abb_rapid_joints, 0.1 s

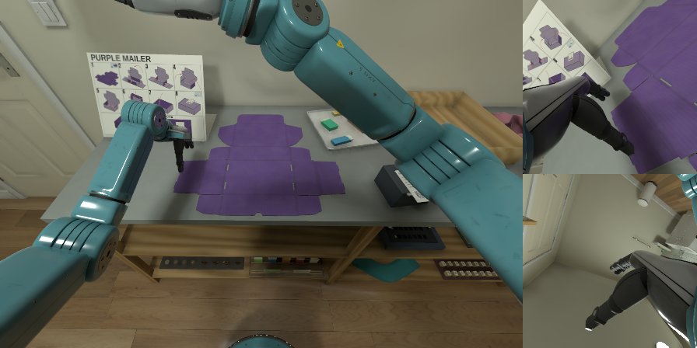R joints 82 9 -55 92 -37 19 -41, 476 151 1376, 18 51 84, -32 84 -45, 96, tips 15 -12 123, 21 106 124, 4 106 125. L joints 51 14 -17 73 17 -80 12, 644 243 873, -9 0 -100, -100 0 9, 96, tips 15 12 123, 21 -106 124, 4 -106 125. Torso joints 294. Base. Head 0 49. Camera 152 0 1347, 66 0 -75, 0 -100 0
T_ROB_R: MoveAbsJ [81.9,8.6,-55.0,91.6,-37.1,19.4,-41.2], vmax, fine, tool0;
T_ROB_R: g_MoveTo 96.0;
T_ROB_R: Set_thumb [15.1,-12.1,123.1];
T_ROB_R: Set_index [21.2,105.7,124.2];
T_ROB_R: Set_middle [4.1,106.4,125.3];
T_ROB_L: MoveAbsJ [51.4,13.8,-16.9,72.6,16.6,-80.3,11.9], vmax, fine, tool0;
T_ROB_L: g_MoveTo 96.0;
T_ROB_L: Set_thumb [15.2,12.0,123.1];
T_ROB_L: Set_index [21.2,-105.7,124.2];
T_ROB_L: Set_middle [4.1,-106.2,125.3];
Set_torso [294.0];
Set_base [0.0,0.0,0.0];
Set_head [0.0,48.6];

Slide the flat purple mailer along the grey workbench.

T_ROB_R: MoveAbsJ [74.3,7.9,-52.2,95.9,-30.5,1.2,-32.7], vmax, fine, tool0;
T_ROB_R: Set_thumb [15.0,-12.0,123.1];
T_ROB_R: Set_index [21.2,105.6,124.3];
T_ROB_R: Set_middle [4.0,106.3,125.3];
T_ROB_L: MoveAbsJ [51.4,13.8,-16.9,72.5,16.6,-80.3,11.9], vmax, fine, tool0;
Set_base [0.0,-0.1,0.0];
